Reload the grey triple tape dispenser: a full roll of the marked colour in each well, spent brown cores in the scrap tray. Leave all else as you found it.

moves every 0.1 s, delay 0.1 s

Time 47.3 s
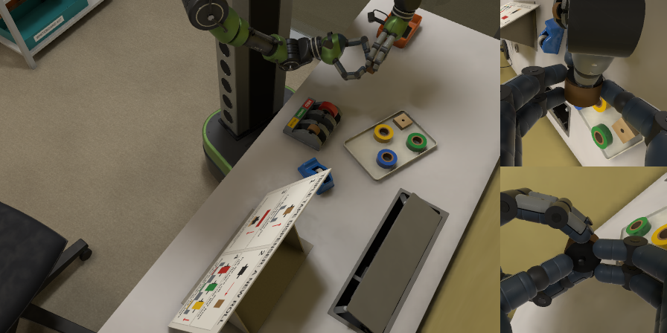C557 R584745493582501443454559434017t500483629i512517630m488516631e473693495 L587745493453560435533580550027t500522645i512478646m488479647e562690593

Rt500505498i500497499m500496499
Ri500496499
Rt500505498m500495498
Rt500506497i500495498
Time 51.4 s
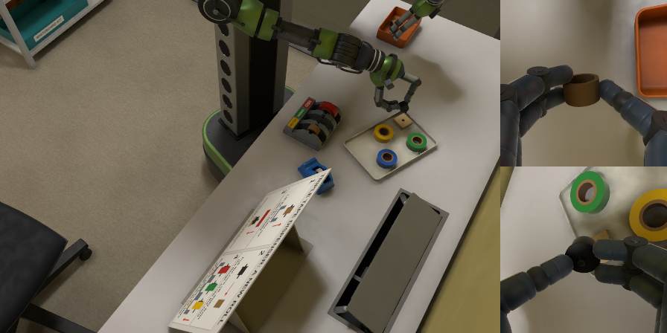C557 R608758468552578466415550484016t500483630i512516631m488516631e484695502 L615755539455589501566532568024t500521645i512482646m488478646e562693581

R525503457524501532500 L522504545513510496500
R522499455521501536500 L522504545513510496500t500491497i500501500
R516493460517500534500 L518505540512509498500t500490497i500502500m500514495
R511489469514500529500 L514506532509508499500t500489496i500503500m500515495
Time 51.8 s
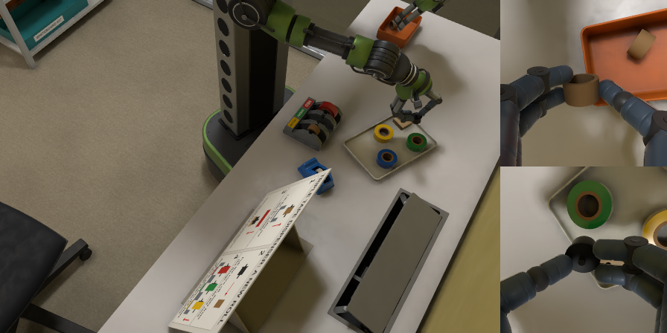C557 R616760458526596488404526494016t500483630i512516630m488516631e506694494 L621756552459590516573522565024t500521645i512482646m488478646e561693579

R505489481509500519500 L508505521506505499500i500502500
Lm500516495
Rm500496498 L500500505502501499500t500493498i500498501m500513496
hold
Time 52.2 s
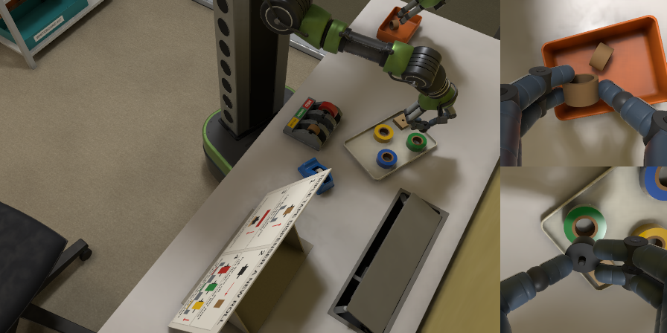C557 R619758450502600499400502495016t500483630i512516630m488516631e522688486 L625758560461588525577517562022t500520645i512484646m488478646e560693578

hold
hold
R499517500501500496500 L500511500t500492497i500501499
R499533500502500492500 L500521500500501500500t500491497i500502499m500514495
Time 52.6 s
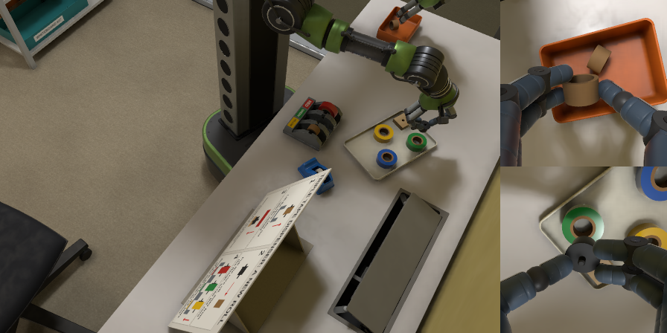C557 R618757450500600500400500495016t500483630i512516630m488516631e523688485 L625758560461588526577516562023t500521645i512482647m488478646e560693578

R497539500502500492500 L500529500
R497532500i500497499 L500530500i500501500
R498524500 L500526500
R499518500t500504498i500498499m500497499 L499519500t500493498m500511497
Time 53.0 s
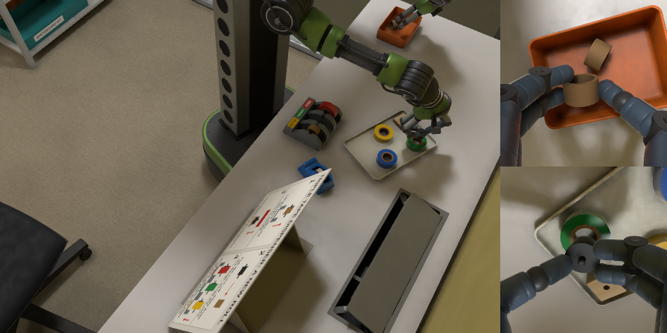C557 R618767450507600502400507495016t500483630i512516630m488516631e522688485 L625765560461588527578516561023t500520645i512483646m488478646e561693578

R499512500t500501500i500499500m500499500 L499511500t500498499i500500499m500504499
Rt500499500i500501500m500501500 Lt500501500i500499500m500499500
Rt500498500i500502500m500502500 Lt500502500i500497500m500498500
Rt500496500i500504500m500504500 Lt500503500i500496500m500497500
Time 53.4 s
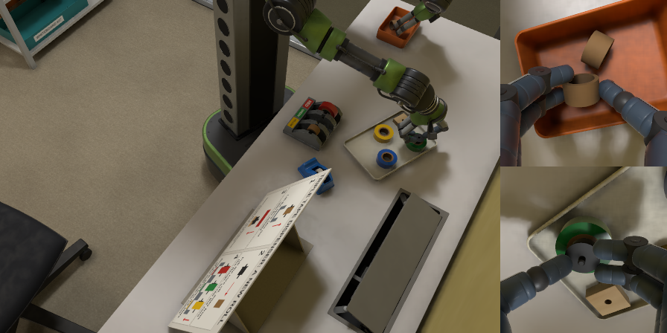C557 R618772450508600502400508495016t500482630i512516631m488516631e524687484 L625770560461588527578516561025t500522645i512483646m488477647e562693577

Rt500494500i500507500m500507500 Lt500504500i500495500m500496500
Rt500486500i500514500m500514500 Lt500507500i500491500m500494499
Rt500484505i500516505m500517505 Li500492501m500497500
Ri500513505
